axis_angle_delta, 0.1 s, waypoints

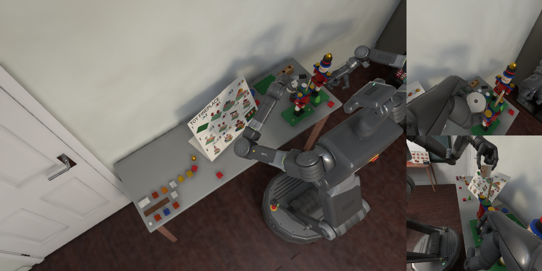R 306 -323 258, -44 28 -85, 54 84 0, 30, tips 16 16 107, 16 79 107, 6 43 74, -10 40 65, -22 39 59. L 425 -80 372, -24 -61 -75, -93 37 0, 28, tips 15 -17 124, 15 -75 125, 6 -45 63, -10 -42 56, -22 -42 51. Base. Camera -170 735 1684, 42 -18 -89, -54 -83 -8

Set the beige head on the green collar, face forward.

right position: -0.1 0.1 0.1; rotation: 0.06 -0.94 -0.33 0.1; gripper: 3.1; thumb: -0.1 -0.1 0.0; index: 0.0 0.0 0.0; middle: 0.0 0.0 -0.1; ring: 0.0 0.1 -0.1; little: 0.0 0.0 0.0
left position: 0.1 -4.8 2.7; rotation: 0.38 -0.18 -0.90 4.9; gripper: 1.2; thumb: 0.1 -1.8 -0.3; index: 0.1 1.7 -0.3; middle: 0.0 0.0 0.0; ring: 0.0 0.0 0.0; little: 0.0 0.0 0.0
base: 0.0 -0.1 0.0
